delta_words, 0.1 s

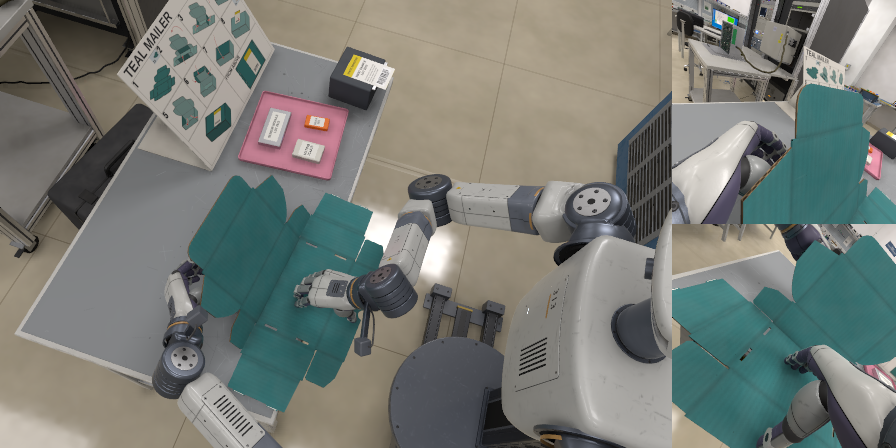R 49 977 286, 1 100 2, -95 0 30, 96, tips 15 -12 123, 21 106 124, 4 106 125, -13 107 122, -28 104 102. L -174 901 340, 50 52 69, 78 6 -62, 24, tips 15 -27 125, 21 -66 125, 4 -66 125, -12 -67 122, -27 -69 109. Base. Camera 994, 6 89 44, 100 -7 0

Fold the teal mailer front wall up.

R right 1 down 12 away 1 tipnear 1 tipright 3t501500500i500500500m501499502r500500500 L left 4 down 2 near 5 tipaway 0 open 1t499501500i500500500m500500500r500500500l500500500
